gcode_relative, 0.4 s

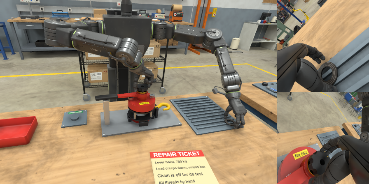R 464 -3 183, 0 -1 -100, -47 88 -1, 60, tips 12 3 104, 20 75 106, 5 75 105, -8 34 55, -18 33 50. L 594 419 24, 0 0 -100, -100 -1 0, 62, tips 13 -2 104, 20 -76 106, 5 -77 105, -8 -34 55, -18 -33 50. Base. Camera 1068 -187 508, -84 24 -49, 25 97 4

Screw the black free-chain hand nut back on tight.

T1 G91 G1 X-0.1 Y0.2 Z0.3 A0.2 B-0.1 C2.2 S59.8
T2 G91 G1 X0.0 Y0.4 Z-0.2 A0.0 B0.0 C0.0 S61.4
